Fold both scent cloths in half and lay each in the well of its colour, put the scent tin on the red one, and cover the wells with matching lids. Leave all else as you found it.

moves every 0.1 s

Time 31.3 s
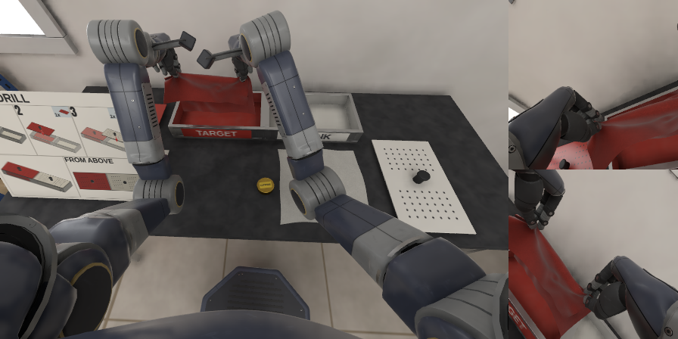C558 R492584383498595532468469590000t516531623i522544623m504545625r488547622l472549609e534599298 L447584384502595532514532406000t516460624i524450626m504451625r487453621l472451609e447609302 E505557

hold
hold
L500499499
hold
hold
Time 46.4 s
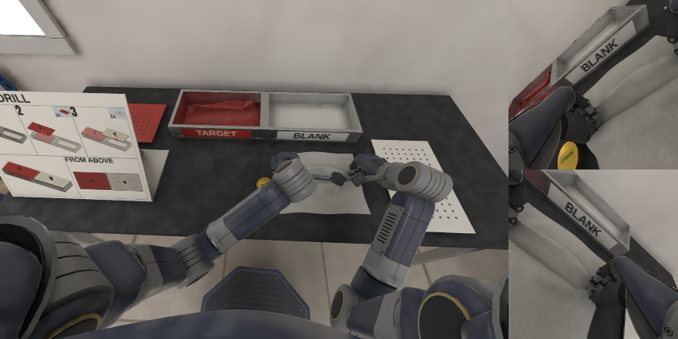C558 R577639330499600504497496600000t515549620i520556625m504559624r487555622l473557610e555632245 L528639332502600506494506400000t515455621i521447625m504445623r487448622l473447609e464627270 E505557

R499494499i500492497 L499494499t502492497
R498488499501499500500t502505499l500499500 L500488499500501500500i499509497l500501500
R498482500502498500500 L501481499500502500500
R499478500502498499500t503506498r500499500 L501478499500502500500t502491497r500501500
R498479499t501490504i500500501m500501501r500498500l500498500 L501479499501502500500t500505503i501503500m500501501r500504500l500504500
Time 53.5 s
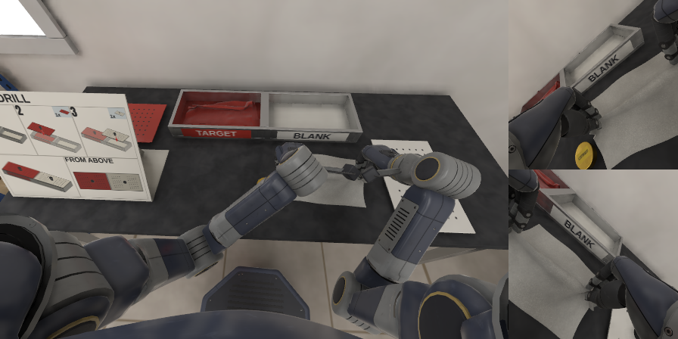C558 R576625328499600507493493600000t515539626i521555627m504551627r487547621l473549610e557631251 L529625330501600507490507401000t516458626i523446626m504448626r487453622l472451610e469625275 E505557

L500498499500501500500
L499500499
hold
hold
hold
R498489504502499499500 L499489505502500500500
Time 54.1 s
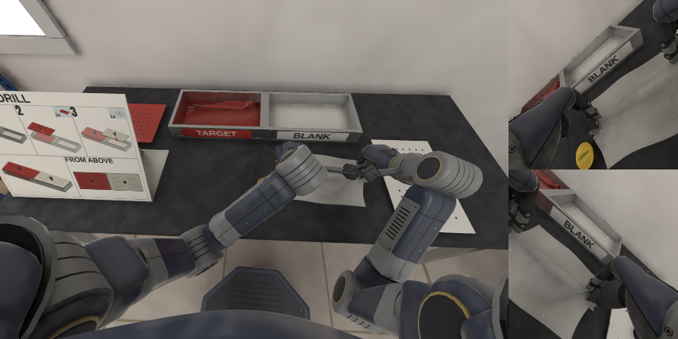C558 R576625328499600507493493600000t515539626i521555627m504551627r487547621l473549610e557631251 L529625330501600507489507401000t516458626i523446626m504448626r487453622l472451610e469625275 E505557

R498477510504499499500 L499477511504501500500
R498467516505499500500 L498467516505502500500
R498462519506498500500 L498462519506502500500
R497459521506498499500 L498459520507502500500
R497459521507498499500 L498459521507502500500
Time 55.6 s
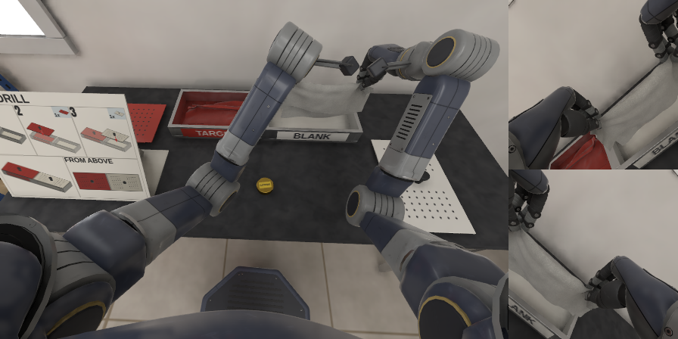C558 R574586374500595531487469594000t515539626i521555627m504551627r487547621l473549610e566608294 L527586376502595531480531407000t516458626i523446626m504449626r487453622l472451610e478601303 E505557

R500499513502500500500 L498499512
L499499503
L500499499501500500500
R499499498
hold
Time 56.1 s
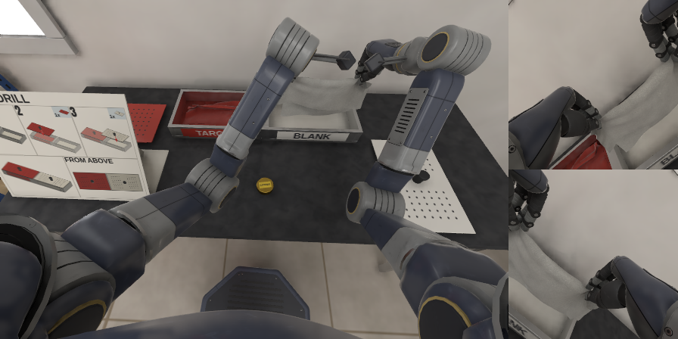C558 R574586379500594533486467594000t515539626i521555627m504551627r487547621l473549610e566607295 L527585381503595532480532407000t516458626i523446626m504449626r487453622l472451610e478600304 E505557

hold
hold
hold
hold
hold
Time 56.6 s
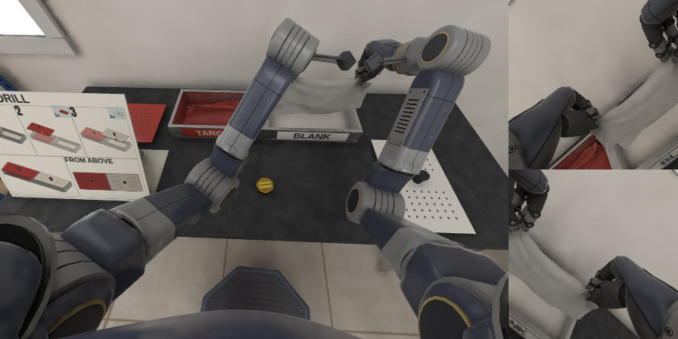C558 R574586379500594533486467594000t515539626i521555627m504551627r487547621l473549610e566607294 L527586381503595533480532407000t516458626i523446626m504449626r487453622l472451610e478600304 E505557

hold
hold
hold
hold
hold
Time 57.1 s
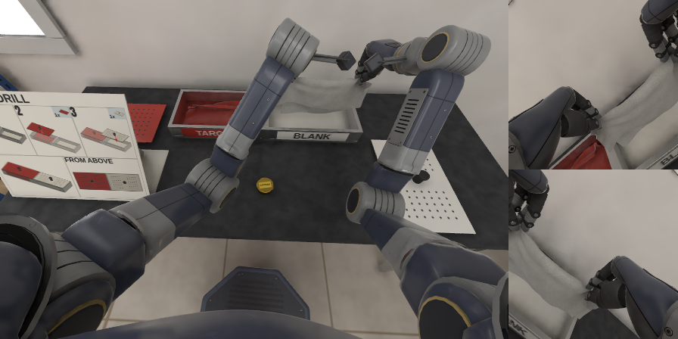C558 R574586379500594533486467594000t515539626i521555627m504551627r487547621l473549610e566607294 L527586381503595533480532407000t516458626i523446626m504449626r487453622l472451610e478600304 E505557

hold
hold
hold
hold
hold
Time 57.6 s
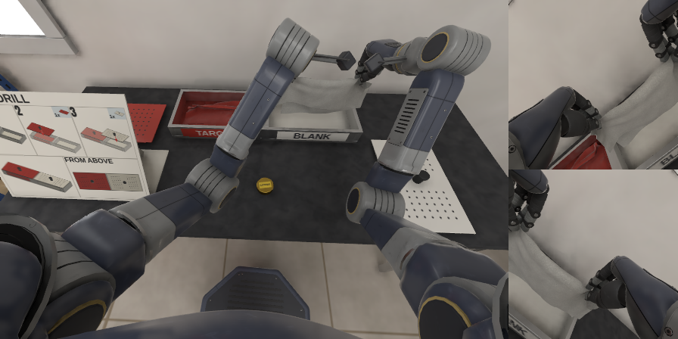C558 R574586379500594533486467594000t515539626i521555627m504551627r487547621l473549610e566607294 L527586381503595533480532407000t516458626i523446626m504449626r487453622l472451610e478600304 E505557

R499501499 L499501498
R499511497 L498512497
R498522495 L498523495
R498530495 L498531494
R497533495 L499533495501500500500
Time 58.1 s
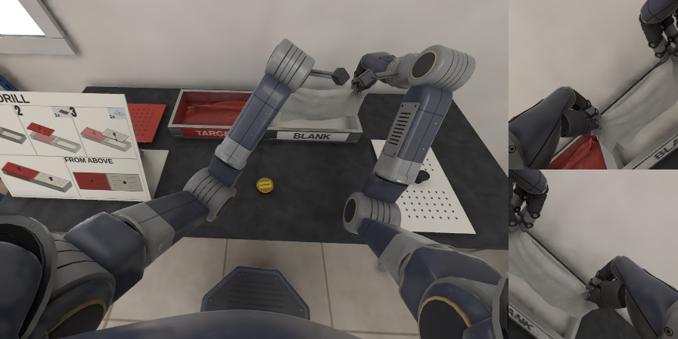C558 R573594378500594533487467594000t515539626i521555627m504551627r487547621l473549610e565612289 L527595380503595533480532407000t516458626i523446626m504449626r487453622l472451610e476606300 E505557

R498532498 L499532499
R499529503502500500500 L499529503502501500500
R499527508 L499527507
R499525510502500500500 L500526510502500500500
R500522514 L500523514
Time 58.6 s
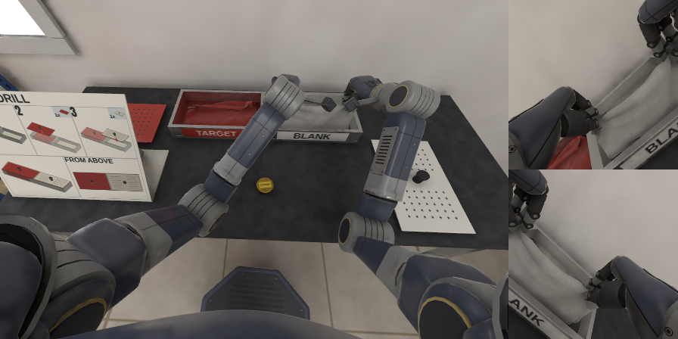C558 R573611381500594535487465593000t515539626i521555627m504551627r487547621l473549610e563619281 L527611383502594535480535408000t516458626i523446626m504449626r487453622l472451610e471613294 E505557

R500521517502500499500 L500521517502500499500
R500519519 L499519520
R500519519 L499519520502500500500
R500517518501501500500 L500517518
R500516516502501500500 L500516516
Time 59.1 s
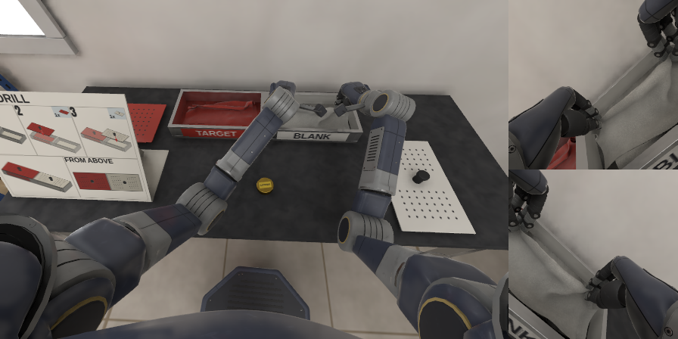C558 R574622391500593536487464592000t515539626i521554627m504551627r487547621l473549610e562618282 L528622393502593537480537409000t516458626i523446626m504449626r487453622l472451610e471612295 E505557

R500515514502500500500 L500515515
R500515513 L500515514501500499500
R500515514 L500515514
R500515514501500500500 L499514514501500500500
R500514513 L499514513
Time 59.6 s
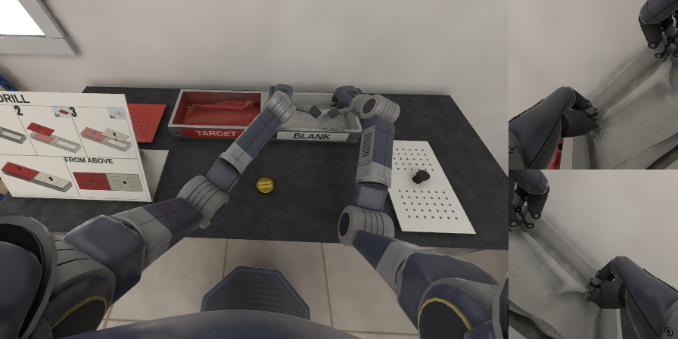C558 R574631400500593538487462592000t515539626i521555627m504551627r487547621l473549610e563616285 L528631402503592538480538410000t516458626i523446626m504449626r487453622l472451610e472609298 E505557

R500512511 L500513512501500500500
R499507506 L500507507
hold
hold
hold
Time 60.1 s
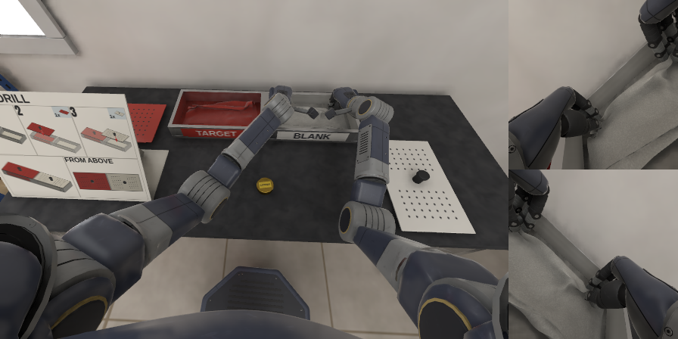C558 R574635403500592539487462591000t515539626i521555627m504551627r487547621l473549610e563615287 L528635406503592539480539410000t516458626i523446626m504448626r487453622l472451610e473607300 E505557

Rt502523491r500501500 Lm500508496
Rt501515494i500492497m500496497r500505501l499504500 Lt500484494i498508496m500503497r500496500l500496500
Rt500501497i500502498m500507498r500512501l498514501 Lt499501498i498497499m500493499r500489501l499489501
Rt500490499i500510499m500511498r500513500l498516500 Lt499513499i499489500m500487500r500484501l500483500
Rt500488499i500512499m500513499r500514500l500511500 Lt499516499i499490499m500487500r501490499l500488500
Ri500509500l501506499 Lr500492499l501494499
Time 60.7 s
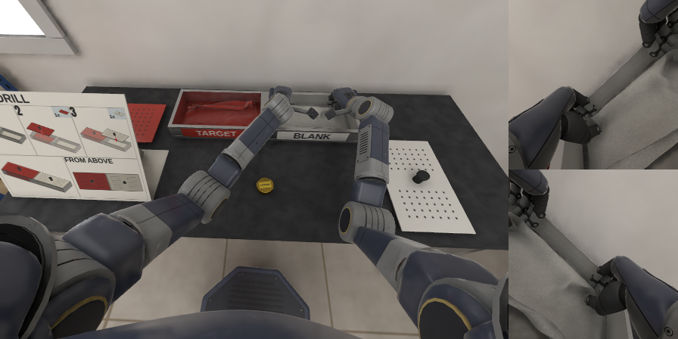C558 R574635403500592538487462592014t515533624i521563625m504562625r487561622l471564610e563615286 L528635406503592539480538410014t515466624i521437626m504437626r487439622l472436610e473607300 E505557

Ri500503500m500504500l501504499 Lt500508500m500498500l501496499
Rt500496501 Lt500506500
R500499500501500500500t500495501m500501500r500501500l501502500 L499500500501500500500t500506501m500499500r500498500l500497500
R501497505502500500500 L500498504502500500500m500499500
R502494508503500499500 L501494506503499499500t500505501
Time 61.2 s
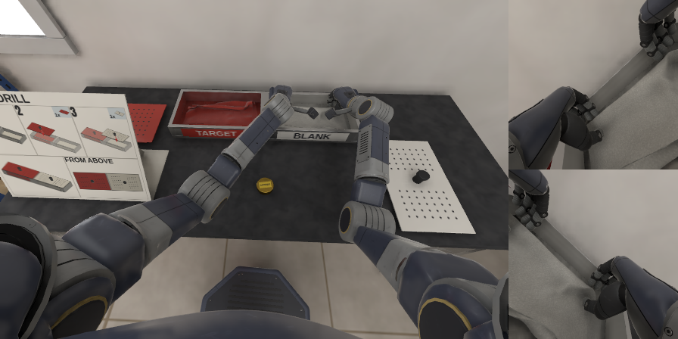C558 R574634404500592539487461591024t516528624i521566625m504566625r487566622l472568609e563615287 L528634406503592540480539410023t515472624i521434625m504434626r487434622l472432609e473607301 E505557

R501485506t499497500i500501500 L501485504
R500474501500500500500t499501500 L501475500499500500500t500499500
R499464496498500500500t500502500 L499465495497500500500t500497500
R499461493497500500500 L498460490496501500500t500502500i500494501m500495500r500494500l500495500
R499465494497500500500 L494465480495504501500t500512500i500486501m500486500r500488500l501488500
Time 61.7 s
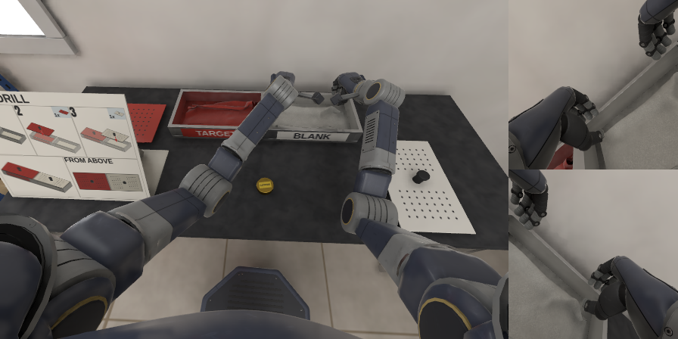C558 R575620405501592539486462591026t515526624i521567625m504567625r487567622l473569609e564611291 L528620406503592538480538410027t515475625i521433625m504432626r487432622l472430609e474604303 E505557

R499473496497500500500t500501500 L489474470493507502500t500520500i500479500m500482500r500480500l499479499
R499484498 L485487460492510503500t500517500i500483500m500483500r500483500l500483499e484515493
L483496453492512503500
L483502450492512503500
L484504449492512502500
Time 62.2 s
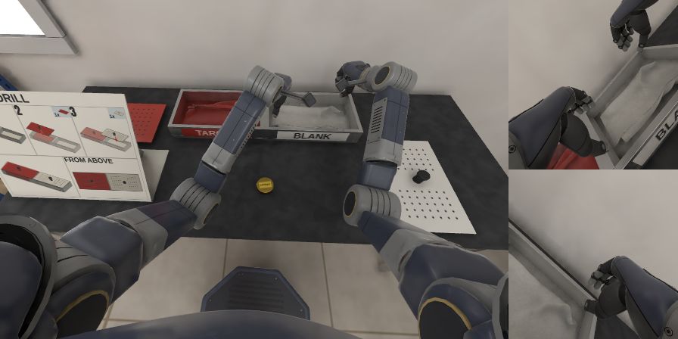C558 R575613404500593536486464592025t515527624i521567625m504567625r487567622l473569609e565608294 L521613384505597525462525411069t515495625i521411626m504411626r487411622l472408608e466612297 E505557

L486506448492511502500
L487507449492510503500
L488508449493510503500
L489508448493509502500
L490509448493509502500
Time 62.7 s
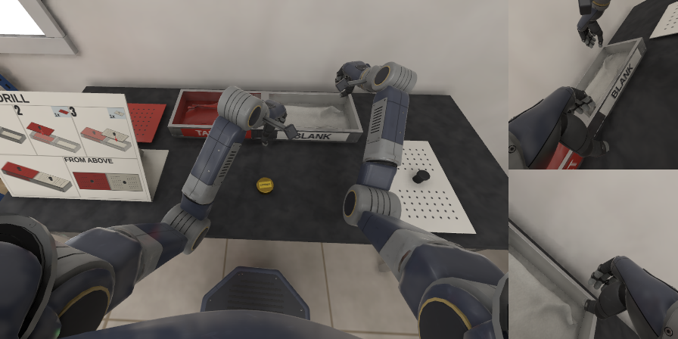C558 R575613404500593536486464592025t515527624i521567625m504567625r487567622l473569609e565608294 L515617355504599512445512417070t515496625i521411626m504411626r487410622l472408608e460622285 E505557

L491510448494509503500
R499499499 L491510449494508502500
L491509451494507502500
L493508458495507502500
L495507467496506502500
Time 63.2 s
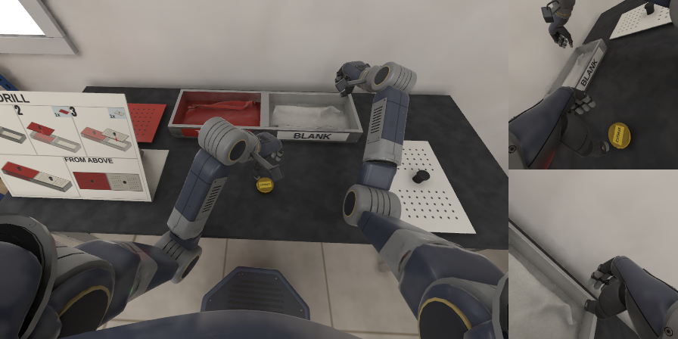C558 R575613404500593536486464592025t515527624i521567625m504567625r487567622l473569609e565608294 L510622329502600502433503426070t515496625i521411626m504411626r487410622l472408608e455628272 E505557

L497504481497503501500
hold
L499500499
hold
L500501499
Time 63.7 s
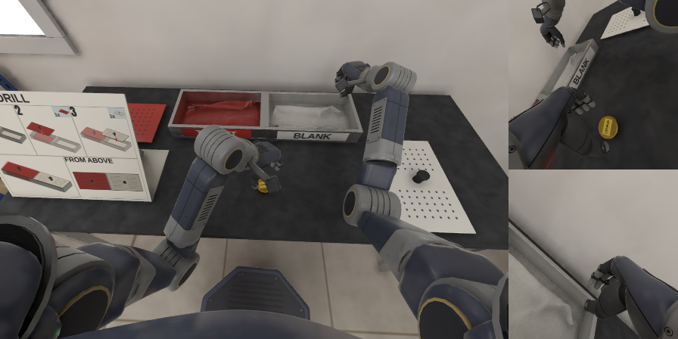C558 R575613404500593536486464592025t515527624i521567625m504567625r487567622l473569609e565608294 L509623324501600500431500428070t515496625i521411626m504411626r487410622l472408608e455629269 E505557

L500510499
L500521499
L500525500
L500525500500500500500
L500522499
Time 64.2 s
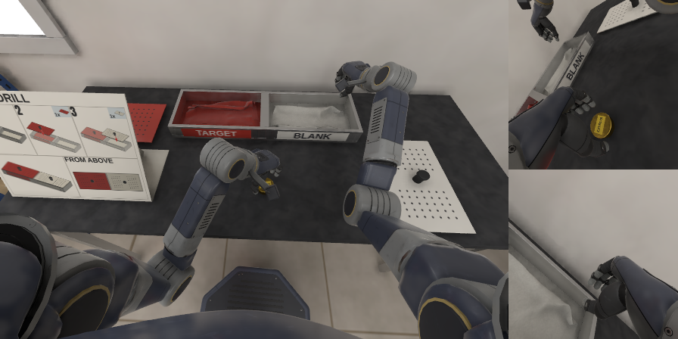C558 R575613404500593536486464592025t515527624i521567625m504567625r487567622l473569609e565608294 L510633325501600499431500428070t515496625i521411626m504411626r487410622l472408608e452631262 E505557

L500518499
L500510499
L499503499
L499500499
Lt500496500i500502500m500504500r500504500l500504501
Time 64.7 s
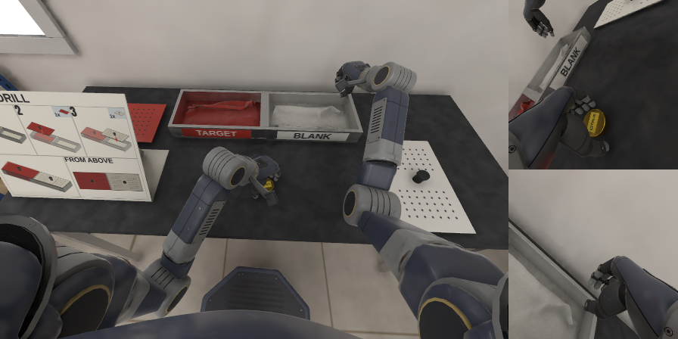C558 R575613404500593536486464592025t515527624i521567625m504567625r487567622l473569609e565608294 L510638325501600499431500428070t515496625i521411626m504411626r487411622l472409608e451631258 E505557

Lm500505500r500505500l500505501
Lt500496500i500502500m500505500r500505500l500505500
Lt500496500i500502500m500505500r500505500l500504500
Lt500496500i500503500m500505500r500505500l500504500
Lt500496500m500505500r500505500l500505500
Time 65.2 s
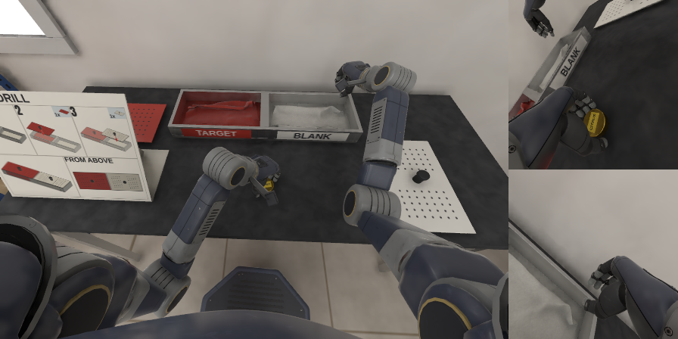C558 R575613404500593536486464592025t515527624i521567625m504567625r487567622l473569609e565608294 L510638325501600499431500428057t515489625i521415626m504419626r487419622l472417609e451631258 E505557

Lt500496500i500503500m500506500r500505500l500504500
Lt500496500i500503500m500506500r500505500l500504500
Lt500496500i500503500m500506500r500505500l500505500
Lt500501500i500503500m500501500r500505500
Li500504499m500500499r500505500l500505500
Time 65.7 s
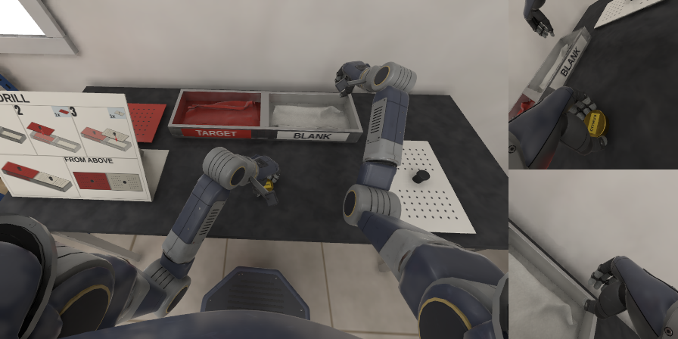C558 R575613404500593536486464592025t515527624i521567625m504567625r487567622l473569609e565608294 L510638325501600499431500428051t515487625i521419626m504424626r487427622l472425609e451631258 E505557

Li500505500r500505500l500505500
Li500505500r500505500l500505500
Li500505500r500506500l500505500
Li500506500r500506500l500505500
Lt500497500i500501500r500497500l500497500
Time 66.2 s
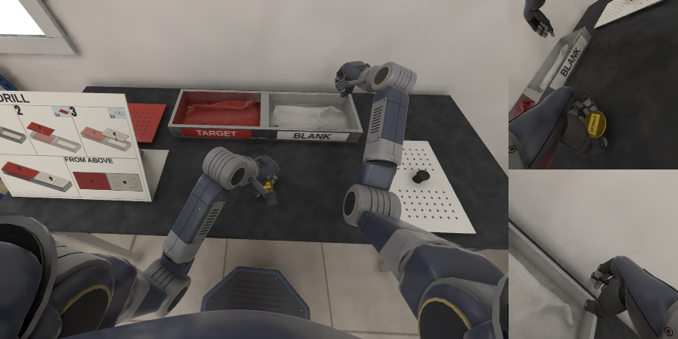C558 R575613404500593536486464592025t515527624i521567625m504567625r487567622l473569609e565608294 L510638325501600499431500428049t515489625i521426626m504424625r487436622l472432609e451631258 E505557

Lt500490499i500503499m500502500
Lt501483498i500506499m500504500
Lt501481497i500510498m500505499
hold
Lt501482497i500513498m500508498r500502500l500502500
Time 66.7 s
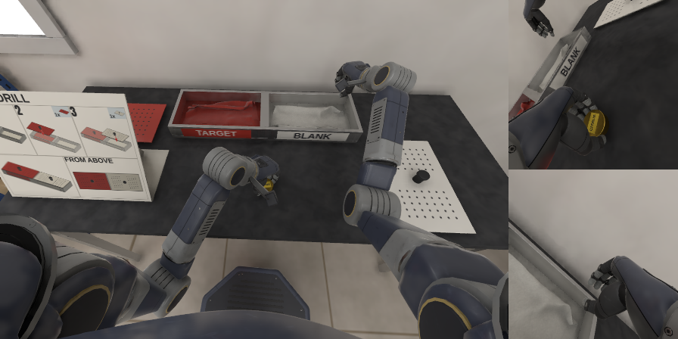C558 R575613404500593536486464592025t515527624i521567625m504567625r487567622l473569609e565608294 L510638325501600499431500428045t515484624i521425625m504424625r487430622l472428609e451631258 E505557

hold
hold
L500487499
L500473500
L500465500
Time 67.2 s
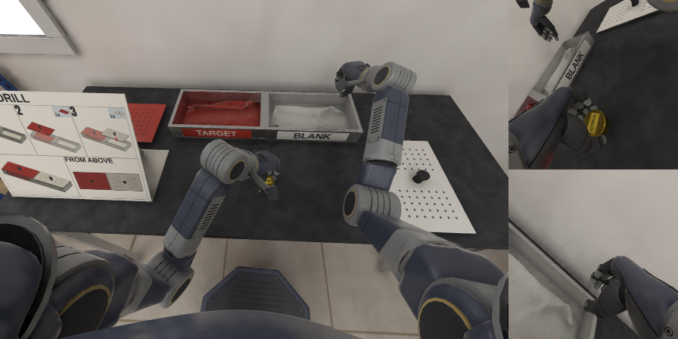C558 R575613404500593536486464592025t515527624i521567625m504567625r487567622l473569609e565608294 L510633325501600500431500428044t515484624i522425626m503425625r487432622l472429609e452631262 E505557

L498463501
L493465510499497500500
L487471521499493500500
L480483533500490500500
L474494542500487500500
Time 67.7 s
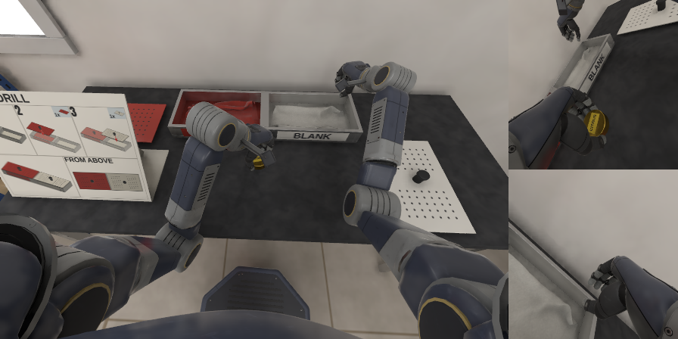C558 R575613404500593536486464592025t515527624i521567625m504567625r487567622l473569609e565608294 L504617334501600499438500422044t515484624i522425626m503425625r487432622l472429609e456626278 E505557

L472499546500486500500
L472500547501486500500
L472500546501486500500
L473500545500487500500
L474499544501488501500t502482497i499512497
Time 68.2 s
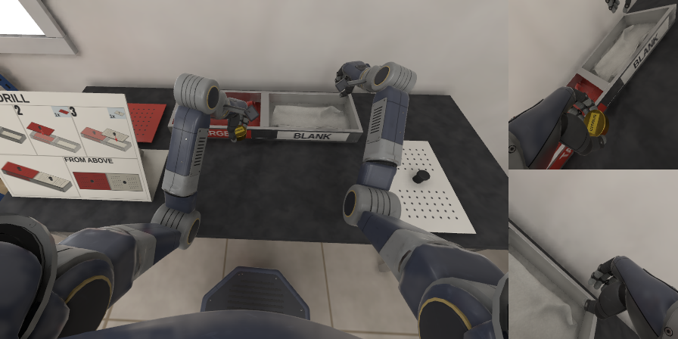C558 R575613404500593536486464592025t515527624i521567625m504567625r487567622l473569609e565608294 L488617362501600498462499407044t515484624i522425626m503425625r487432622l472429609e455621288 E505557

L475499543501488501500
L475500542501489500500
L476500542501490500500
L476499542501489500500
L477500541501489500500
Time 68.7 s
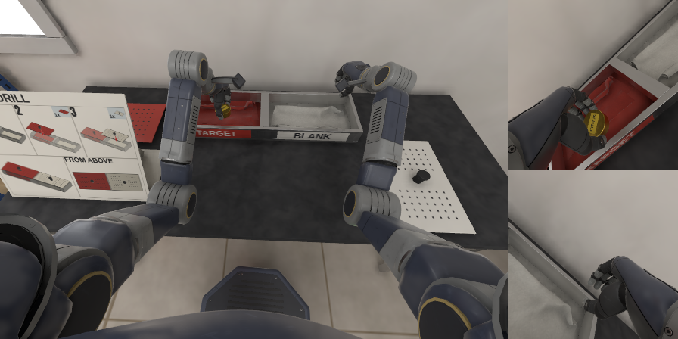C558 R575613404501593536486464592025t515527624i521567625m504567625r487567622l473569609e565608294 L475617386501600499482499402044t516485624i521425625m503425625r487432622l472429609e454612299 E505557

L480504536501491500500
L484510528501493500500
L489516518501496500500
L494521509501498500500
L498523503
